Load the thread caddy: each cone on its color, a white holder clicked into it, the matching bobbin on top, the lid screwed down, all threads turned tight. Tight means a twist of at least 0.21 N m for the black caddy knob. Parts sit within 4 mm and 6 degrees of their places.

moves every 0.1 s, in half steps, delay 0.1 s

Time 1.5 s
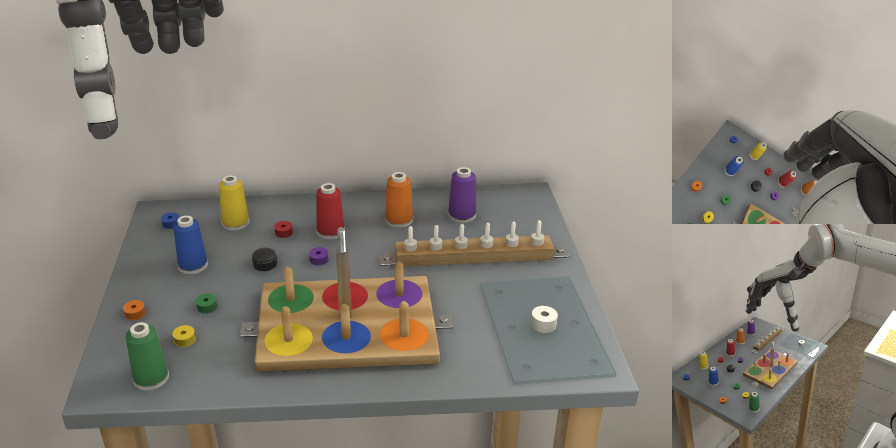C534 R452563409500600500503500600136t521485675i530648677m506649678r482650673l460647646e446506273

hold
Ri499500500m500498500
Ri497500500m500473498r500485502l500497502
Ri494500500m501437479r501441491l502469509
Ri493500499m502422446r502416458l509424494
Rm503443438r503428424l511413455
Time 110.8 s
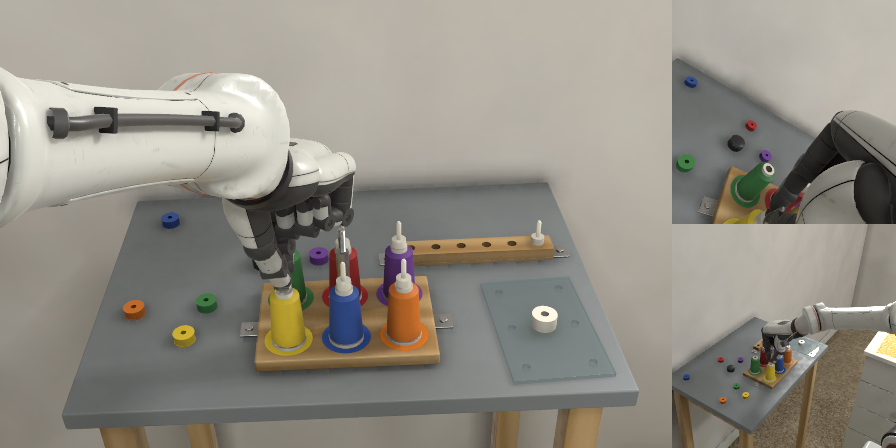C534 R478625423504599511521488597000t522555676i523575679m509564589r485561580l469559573e448528289

R500526496t503508498i501492497
R502526498
R502530498
Rt499507498
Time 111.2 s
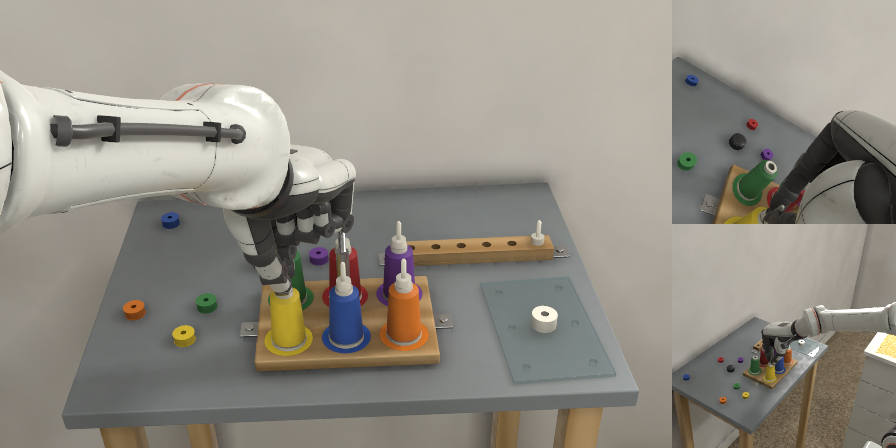C534 R478627423504599512521488597000t523555676i523576678m509564589r485561580l469559573e448528290

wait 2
R502514498t500503499i501496499
R500502498t501500500i500500501
R502500500t500499500i500501500
R502498500t500498500i499501499
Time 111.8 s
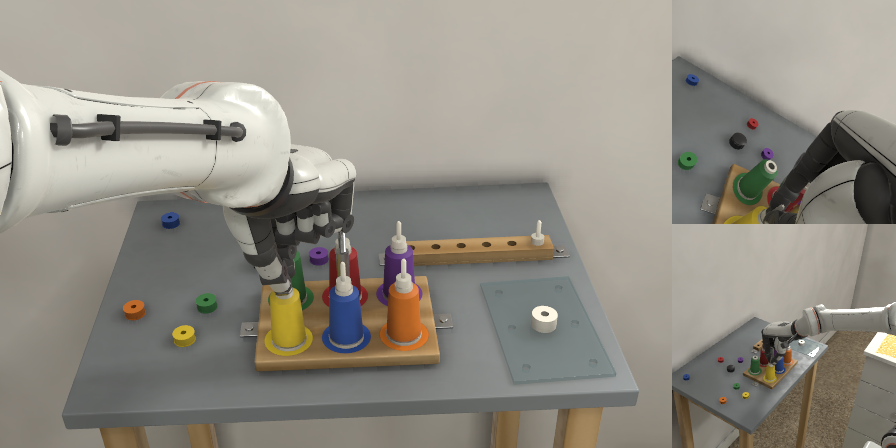C534 R478626423504599511521488597000t522555676i523578679m509564589r485561580l469559573e448528290

R500482498t500498500i500501499
R502462498t500498500i499507500
R512444505t500495500i499514499m500498506r500499502l501498503
R527438514t499494500i498514498m500496507r500497509l500498504
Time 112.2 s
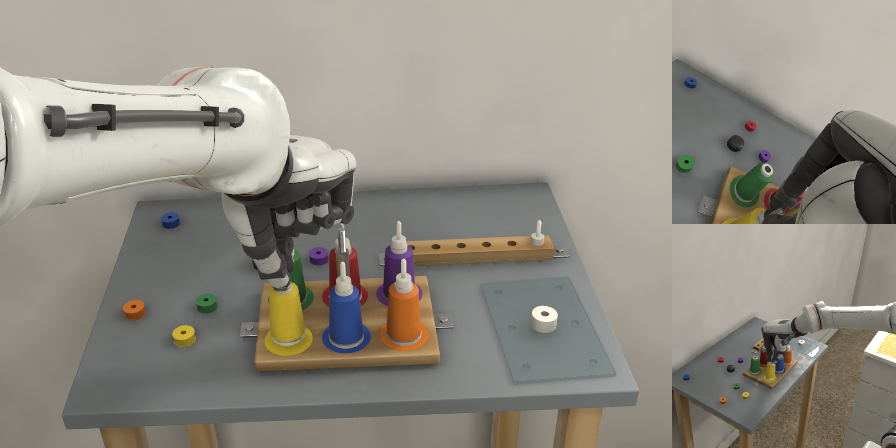C534 R478623423504599511521489597000t523551676i523577679m509564589r485561580l469559573e447528288

R554450529t499497500i499506499m500498511r500499507l501497508
R580466545t499500500m500501506r500499504l500499505
R593482551498502502500i500497500m500500505r500500503l501500504
R597490552i500497500m500500503r500500503l501500502
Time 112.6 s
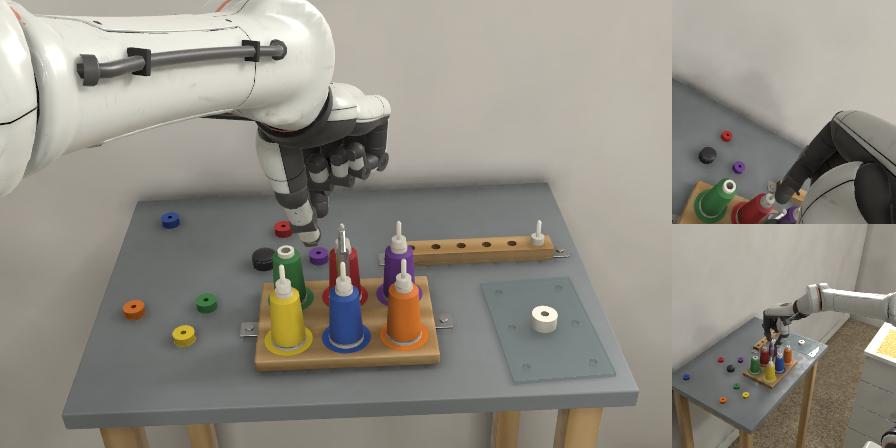C534 R489612429504599511521489597006t522547676i522588678m509561599r486559587l469556580e450528294

R599496552m500500503r500500503l501500502
R597502552m500500503r500500503l500500502
R597508552m500500503r500500503l500500502
R595512551502502500500m500500503
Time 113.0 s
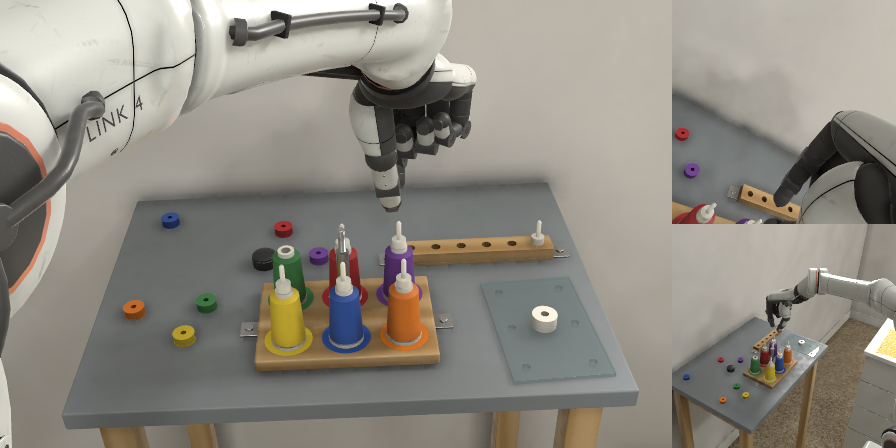C534 R510611440503600509522490597004t521548676i522585678m509562603r486558590l469557582e459531311

R595516551r500499502l501499501
R595522549l501499501
R591530549500502498500
R589536549
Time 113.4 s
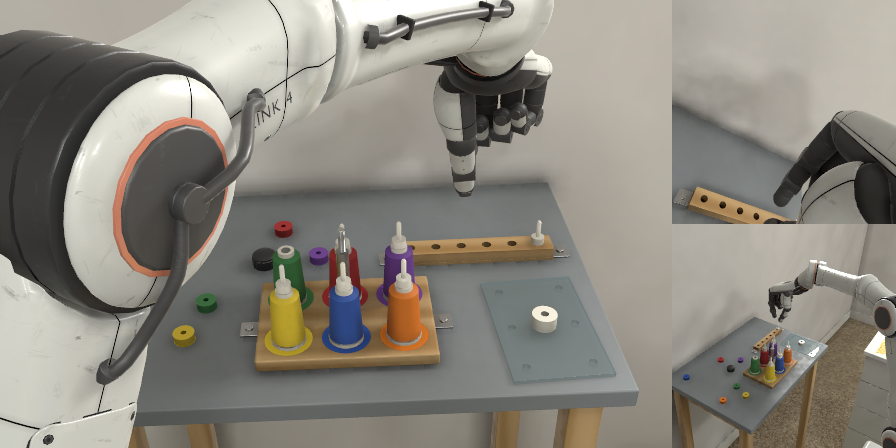C534 R531615452502600509522491597004t521548676i522585678m509561605r486558593l470556584e472540326

R584546545502502500500
R574552540
R556558529
R533556518502502498500
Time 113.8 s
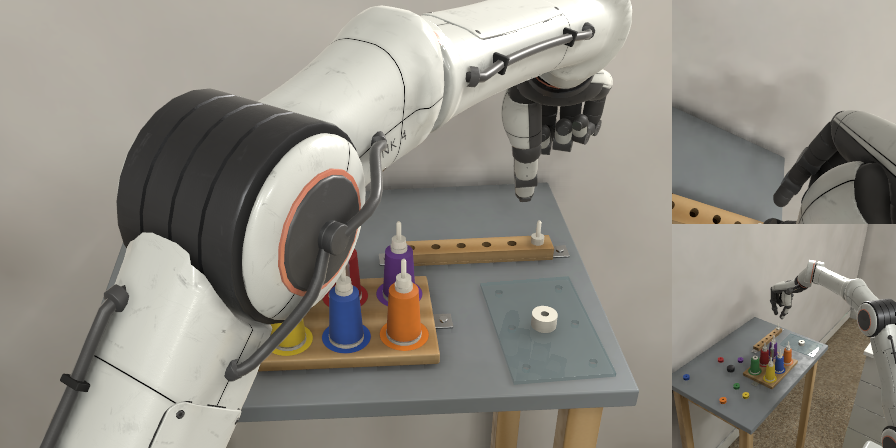C534 R549625461501600508523492597004t521548676i522585678m509562605r486557594l470555584e485554340

R514544509
R504528504
R498512500
hold
